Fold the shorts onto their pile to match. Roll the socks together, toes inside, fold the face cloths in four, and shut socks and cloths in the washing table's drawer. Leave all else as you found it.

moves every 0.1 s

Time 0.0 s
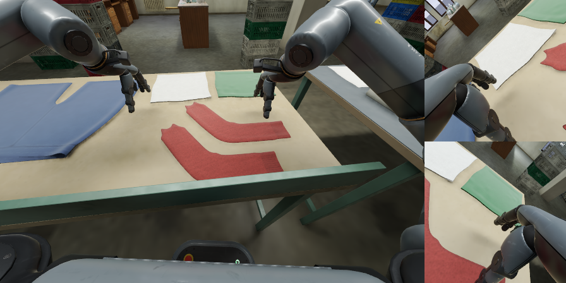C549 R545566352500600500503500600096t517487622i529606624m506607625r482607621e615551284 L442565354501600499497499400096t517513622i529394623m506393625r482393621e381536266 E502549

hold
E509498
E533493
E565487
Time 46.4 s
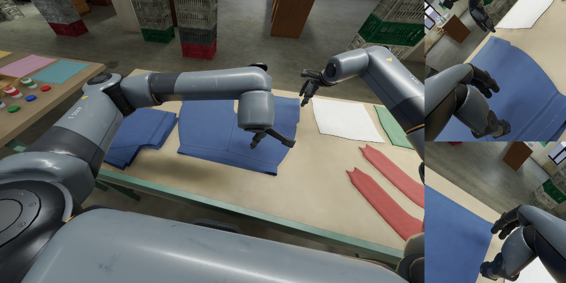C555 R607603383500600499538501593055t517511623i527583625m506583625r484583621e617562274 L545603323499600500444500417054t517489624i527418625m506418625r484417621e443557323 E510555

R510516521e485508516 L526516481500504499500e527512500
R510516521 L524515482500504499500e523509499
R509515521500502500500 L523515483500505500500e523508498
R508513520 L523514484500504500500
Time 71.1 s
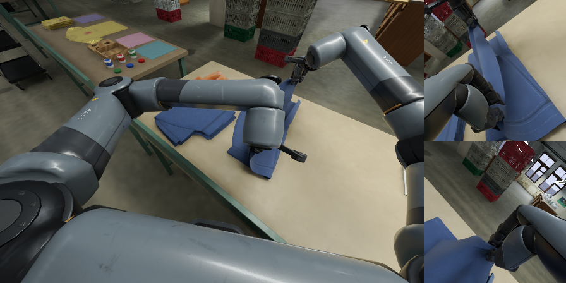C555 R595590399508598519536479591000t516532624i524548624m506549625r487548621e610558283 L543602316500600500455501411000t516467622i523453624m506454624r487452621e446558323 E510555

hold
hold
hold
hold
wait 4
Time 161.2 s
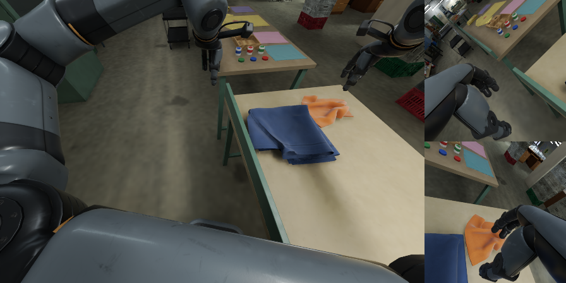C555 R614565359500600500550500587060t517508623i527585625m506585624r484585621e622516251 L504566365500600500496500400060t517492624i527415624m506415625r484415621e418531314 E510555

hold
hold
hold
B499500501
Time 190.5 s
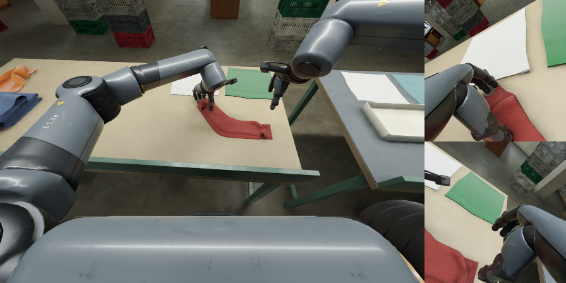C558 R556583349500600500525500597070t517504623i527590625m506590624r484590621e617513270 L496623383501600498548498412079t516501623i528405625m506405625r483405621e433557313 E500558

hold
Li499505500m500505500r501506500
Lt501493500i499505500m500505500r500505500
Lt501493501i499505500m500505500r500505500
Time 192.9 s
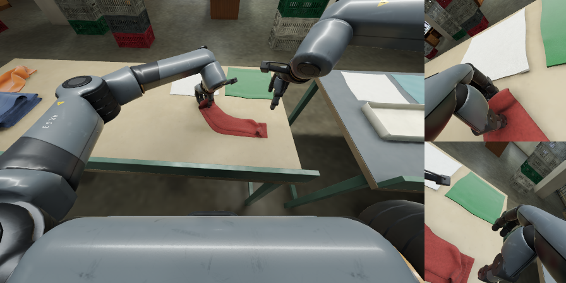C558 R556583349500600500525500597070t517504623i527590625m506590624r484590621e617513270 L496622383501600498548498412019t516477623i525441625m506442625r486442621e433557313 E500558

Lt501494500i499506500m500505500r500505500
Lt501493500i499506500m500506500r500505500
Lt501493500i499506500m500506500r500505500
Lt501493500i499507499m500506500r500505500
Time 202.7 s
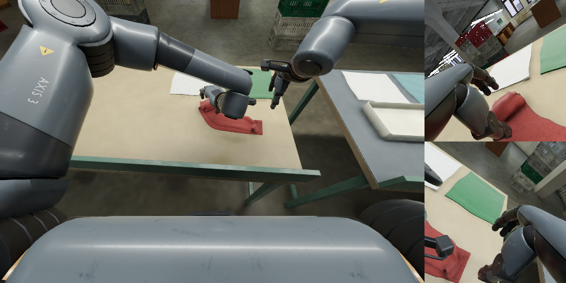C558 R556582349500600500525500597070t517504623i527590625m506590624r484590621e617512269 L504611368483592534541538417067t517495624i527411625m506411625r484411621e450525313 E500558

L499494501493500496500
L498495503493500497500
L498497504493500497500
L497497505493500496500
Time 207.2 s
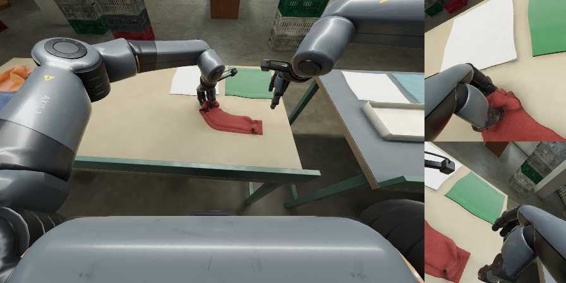C558 R556582349500600500525500597070t517504623i527590625m506590624r484590621e617512269 L501621376513596476546472416011t517467623i525440624m506439624r486440621e438541315 E500558

L501500499498500499500t500503502i500497501m500499501r500497500
L501501499t500502501
L501501498499500499500i500498500
L501501498499500499500t500502500i500498500
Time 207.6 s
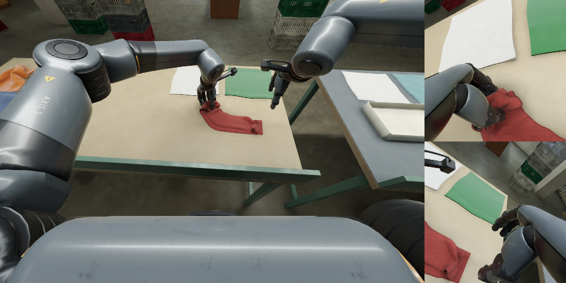C558 R556582349500600500525500597070t517504623i527590625m506590624r484590621e617512269 L501621376515595474546470416014t517469624i525438625m506438625r486438621e437541315 E500558

L500501498498500499500
L501502498t500499500
L501502499499500500500
L501502499499500500500
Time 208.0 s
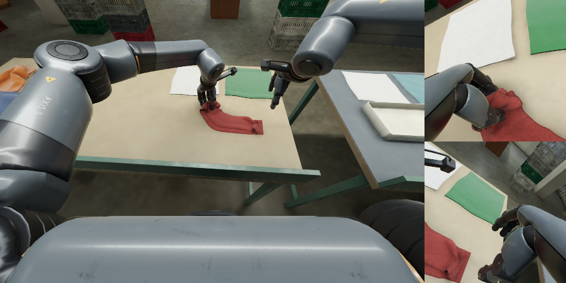C558 R556582349500600500525500597070t517504623i527590625m506590624r484590621e617512270 L501621376515595472546468417014t517469624i525438624m506438625r486438621e438542315 E500558

hold
Li500499501
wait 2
L500501499504500502500
L501500498508500504500
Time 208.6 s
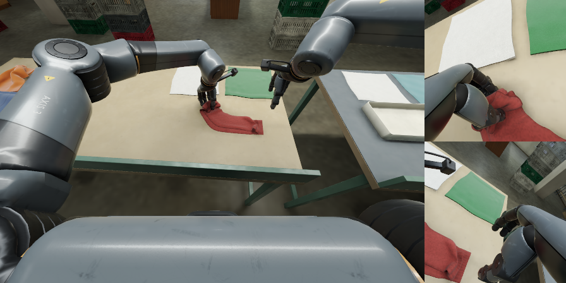C558 R556582349500600500525500597070t517504623i527590625m506590624r484590621e617512269 L502621375514596476546472416014t517469624i525438625m506438625r486438621e438541315 E500558

L501499497510500506500
L501498498511500507500
L502497498512500507500i500501500
L502496497513500507500
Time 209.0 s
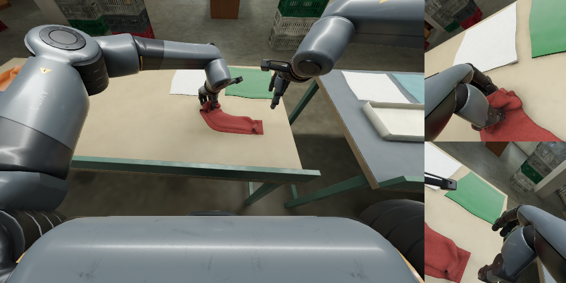C558 R556582349500600500525500597070t517504623i527590625m506590624r484590621e617512269 L502620375504600493548492413014t517469624i525437625m506438625r486438621e440536315 E500558

L502496496513500507500t500500499i500501499
L502497496513500507500
L502498496514500508500
L503498496514500508500
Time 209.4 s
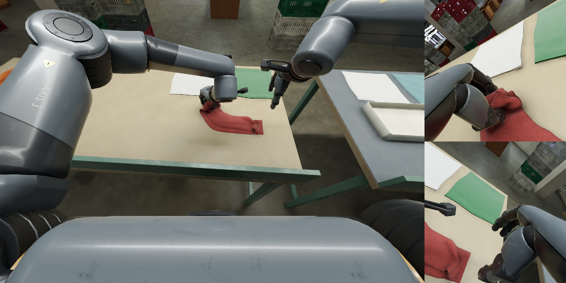C558 R556582349500600500525500597070t517504623i527590625m506590624r484590621e617512269 L502619374493599514547515413014t517469623i525438624m506438625r486438621e445532314 E500558

L503498496514500508500
L502497496514500508500
L503497496513500507500t500500501
L503498495513500507500
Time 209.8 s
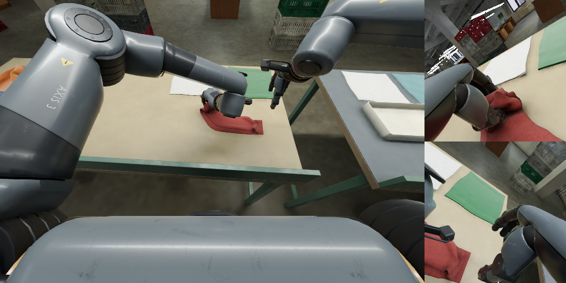C558 R556582349500600500525500597070t517504623i527590625m506590624r484590621e617512269 L503618373482593533544538419014t517469624i525438624m506438625r486438621e453530314 E500558

L503498495513500507500
L504498495513500507500
L503498495512500507500
L503499495512500507500
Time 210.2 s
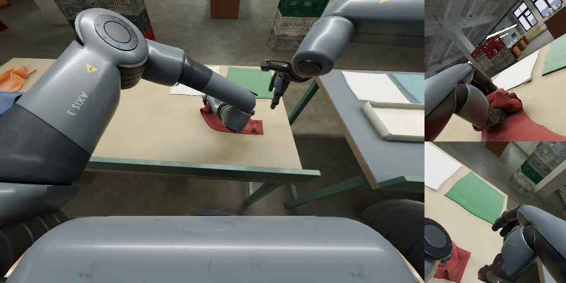C558 R556582349500600500525500597070t517504623i527590625m506590624r484590621e617512269 L503617372474584548540555427014t517469624i525438624m506438625r486438621e461532313 E500558

L503499495511500506500
L502499495509500505500
L501499497506500503500
hold
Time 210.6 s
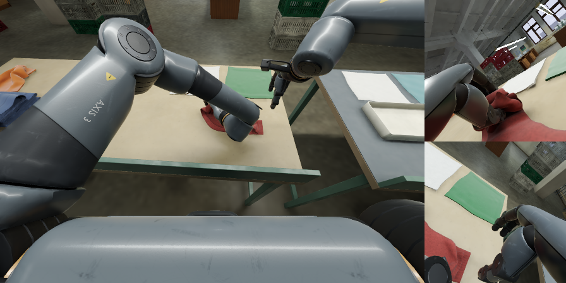C558 R556582349500600500525500597070t517504623i527590625m506590624r484590621e617512269 L504616370468574559535567435014t517469624i525438624m506438625r486438621e468534312 E500558

hold
hold
hold
L502500497497499499500t500505500i500495501m500495500r500495500
L503500493494499497500t500510500i501490501m500489500r499490500
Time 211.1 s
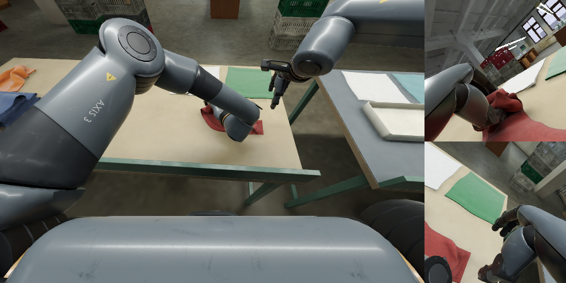C558 R556582349500600500525500597070t517504623i527590625m506590624r484590621e617512269 L505616370468575558536566434016t517470624i525437625m506437625r486437621e468534312 E500558

L504499492494500497500t500515500i501485500m500486500r499485500
L504499492494501497500t500516500i501484500m500484500
L504499492493500496500r499489500
L504499492493500496500
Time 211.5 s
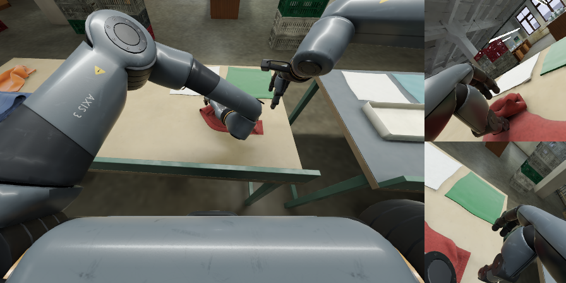C558 R556582349500600500525500597070t517504623i527590625m506590624r484590621e617512269 L506616366472581552539559429047t517485624i526421625m506421625r485423621e465532313 E500558

L504499492494500497500
L504499492494500497500
L505499492493500496500
L504499492493500496500
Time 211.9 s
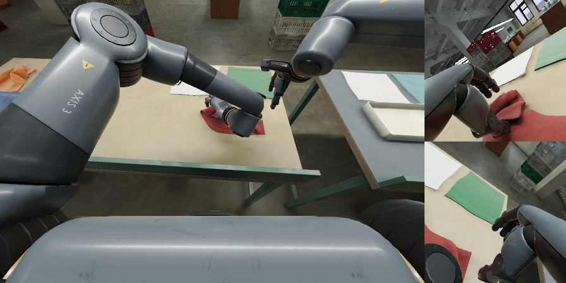C558 R556582349500600500525500597070t517504623i527590625m506590624r484590621e617512269 L509616362477588542542548423055t517489624i527417625m506417625r484418621e462530313 E500558

L504499493493500496500
L504499493492500496500
L503499493492500496500
L504499493492500495500
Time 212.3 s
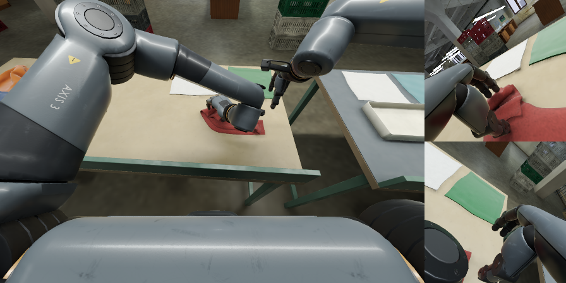C558 R556582349500600500525500597070t517504623i527590625m506590624r484590621e617512269 L511616358483593532544536418055t517489624i527417625m506417625r484417621e458529313 E500558

L504499493491500495500
L503499493492500496500
L501500496495500498500
hold
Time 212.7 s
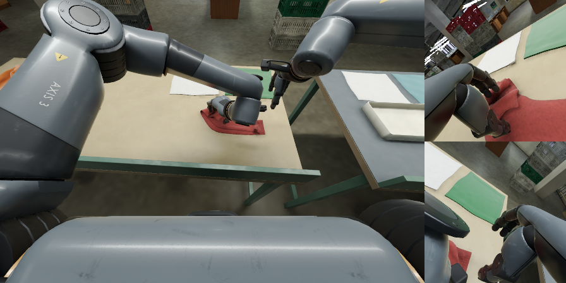C558 R556582349500600500525500597070t517504623i527590625m506590624r484590621e617512269 L512616355488597521546525415055t517489624i527417625m506417625r484417621e455528314 E500558

hold
L500499500
L500497501500500499500
L497488505496499497500
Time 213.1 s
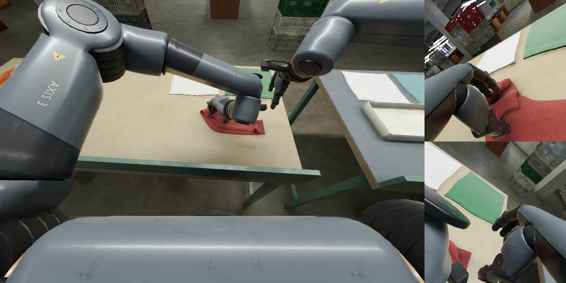C558 R556582349500600500525500597070t517504623i527590625m506590624r484590621e617512269 L512615356489597520547523415055t517489624i527417625m506417625r484417621e454528314 E500558

L494480511491498495500
L493483514488498493500
L492492515487499492500
L491497516487499492500
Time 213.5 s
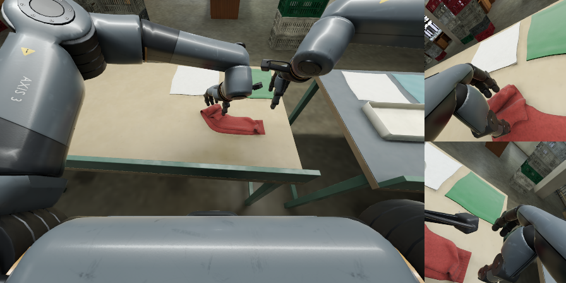C558 R556582349500600500525500597070t517504623i527590625m506590624r484590621e617512269 L509609361499600502550502414055t517489624i527417625m506417625r484417621e445527313 E500558

L490498516486498492500
L490499515486498491500
L490499515486499491500
L489499515486499491500
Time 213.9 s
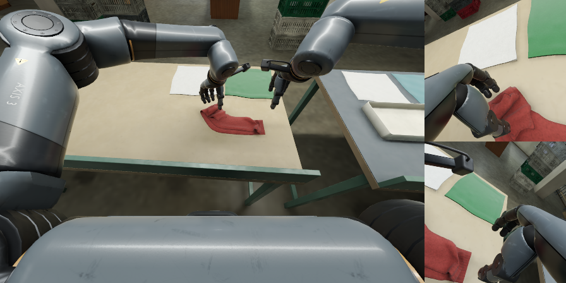C558 R556582349500600500525500597070t517504623i527590625m506590624r484590621e617512269 L506608367510598483551480416055t517489624i527417625m506417625r484417621e437531314 E500558

L490500514486498491500
L490501513487498491500
L490501512487499492500
L491500510488499493500
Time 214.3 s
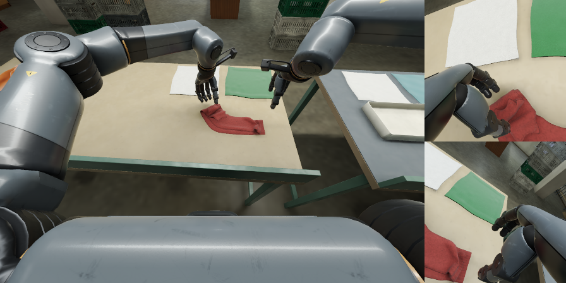C558 R556582349500600500525500597070t517504623i527590625m506590624r484590621e617512269 L502608372525589462548454425055t517489624i527417625m506417625r484417621e435538314 E500558

L492501508490499494500
L495500505494499496500
L499500501
hold
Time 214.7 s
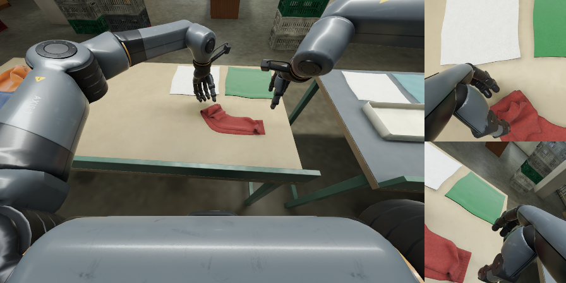C558 R556582349500600500525500597070t517504623i527590625m506590624r484590621e617512269 L501608374529584455547447430055t517489624i527417625m506417625r484417621e435541314 E500558

hold
R516497502500501500500 L501504500502501501500
R533493504500502500500 L502509500503502502500
R543492505500503500500 L504512500503503502500
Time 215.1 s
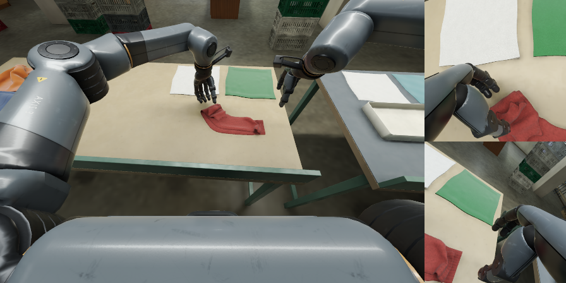C558 R566580350500600500527500596070t517504623i527590625m506590624r484590621e620514265 L501611374527586457546449427055t517489624i527417625m506417625r484417621e436541314 E500558

R547491505500503500500 L505512500503503502500
R548490505500503500500 L503513500504503502500
R547490506500504500500 L503513499504503502500
R543491506500503500500 L503512499503503502500
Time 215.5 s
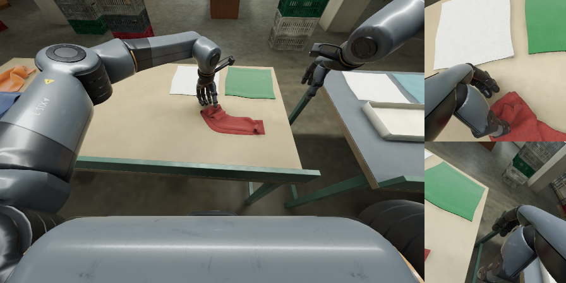C558 R586576352499600500531500595070t517504623i527590625m506590624r484590621e624519254 L503616374522589461544455422055t517489624i527417625m506417625r484417621e437543315 E500558

R537493505500502500500 L503510500503503502500
R522496502 L501506500
R507498501500501499500
R500499500
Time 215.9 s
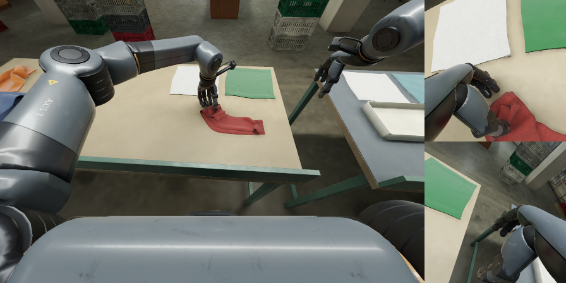C558 R594575353500600500533500594070t517504623i527590625m506590624r484590621e625521250 L503618374520590462543457421055t517489624i527418625m506417625r484417621e438544315 E500558

hold
Lt500497500i500502500m500503500r500503500
L500501500t500492500i499507500m500509500r501508500
L500502500t500488500i499512500m500512500r501512500
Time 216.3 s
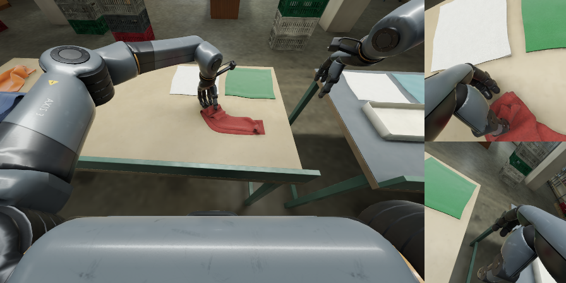C558 R594575353500600500533500594070t517504623i527590625m506590624r484590621e625521250 L503619374520590462543457421045t517485624i526422625m506423625r485422621e437544315 E500558

R499500500 L500502500501500500500t500489500i499512500m500513500r501512500
L500502500t500489499i499513499m500513499r501513499
L500501500t500488499i499507499m500511499r501508500
R500500500 L500501500i499506500m500505500r501506500
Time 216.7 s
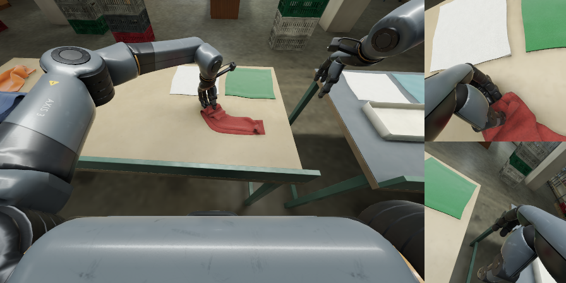C558 R594575353500600500533500594070t517504623i527590625m506590624r484590621e625521250 L503619374520591463543458420017t517471624i525436624m506438624r486436621e438544315 E500558

L500502500501500501500t500497500i500505500m500503500r500504500
L500502500500500500500t500497500
L500501500496500498500t501489497i500506498m500504499r501506500
L500501499491500496500t503477492i499511496m500507498r501506500
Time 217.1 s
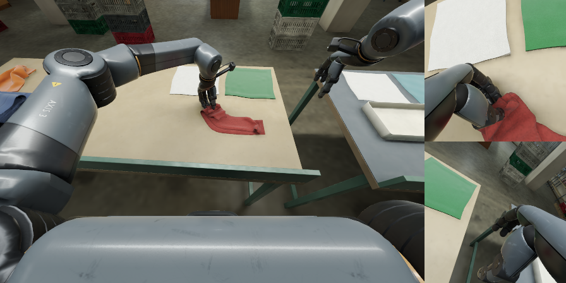C558 R594575353500600500533500594070t517504623i527590625m506590624r484590621e625521251 L503620374522589459542454422006t517464623i525441624m506441624r486442621e438545315 E500558

L500501499489500494500t503477491i499512495m500508497
L500502499489500494500t502486495i499508497m500506498
L500502499490500494500t502490497i500506498m500504499r500502500
L501502498490500494500t501493498i500504499
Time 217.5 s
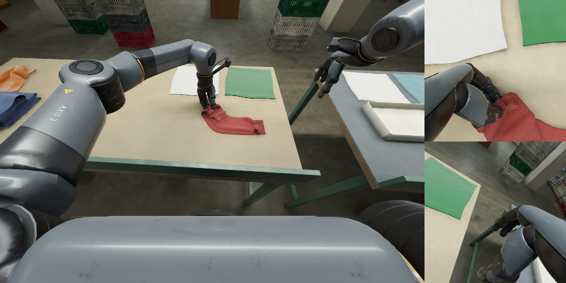C558 R594575353500600500533500594070t517504623i527590625m506590624r484590621e625521250 L503620373530579446538438431003t517462622i525442624m506442624r487446621e440550315 E500558

L500502499489500494500t501495499i500503500m500503500
L501503498490500495500t501497499i500502500m500502500r500501500
L501502498494500497500t501498500r500501500
L500502499r500502500
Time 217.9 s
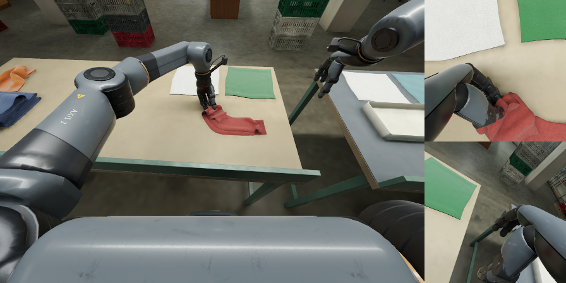C558 R594575353500600500533500594070t517504623i527590625m506590624r484590621e625521250 L504620373534570437534429438005t517464623i525442624m506444624r487447621e444554315 E500558

Lt500498500i500501500
L500502499
Lt500498499
hold
Lt500498500
L501499499504499502500t500498500
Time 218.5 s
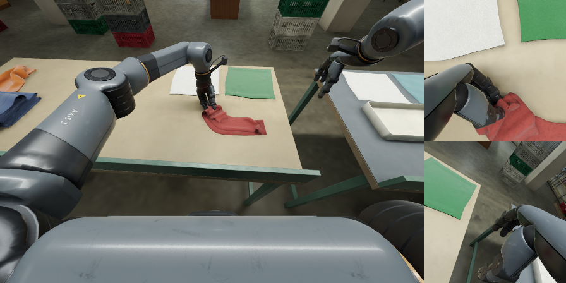C558 R594575353500600500533500594070t517504623i527590625m506590624r484590621e625521251 L504620373534571438534429438005t517466624i524442625m506445624r487448621e444554315 E500558

L502496498508498505500
L502494497511498507500r500501500
L502493497512498507500m500501500
L503493497512498507500
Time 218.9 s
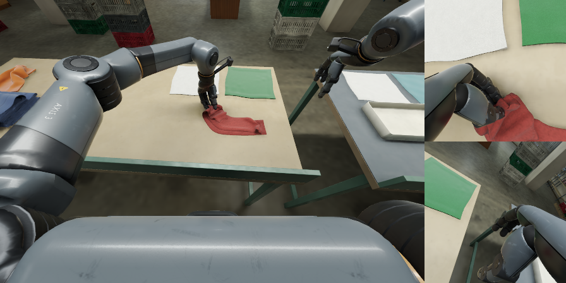C558 R594575353500600500533500594070t517504623i527590625m506590624r484590621e625521250 L504618372528583452542444429006t517465624i524442625m506444625r487449621e439548315 E500558

L503494497513498507500
L503494496514498508500
L504493495513498508500
L504494495514497509500
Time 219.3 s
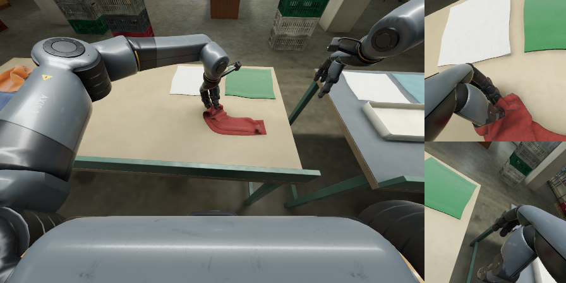C558 R594575353500600500533500594070t517504623i527590625m506590624r484590621e625521250 L506616371519594471550465421006t517465624i524442625m506444625r487449621e438540315 E500558

L504495495514497509500
L505496495514498510500
L505496494514498510500
L506496494514497510500
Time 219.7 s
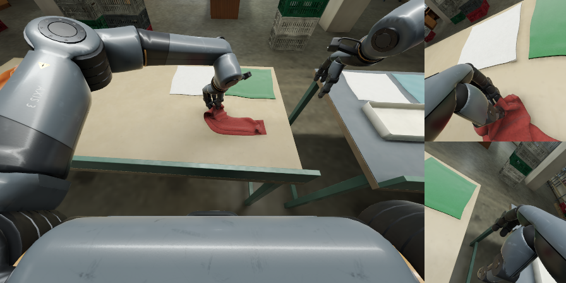C558 R594575353500600500533500594070t517504623i527590625m506590624r484590621e625521250 L507615369505600492557491418005t517465624i524442625m506444625r487449621e443534315 E500558

L505497494513497511500
L505497493513498511500
L505498493514498510500
L506498493514497510500
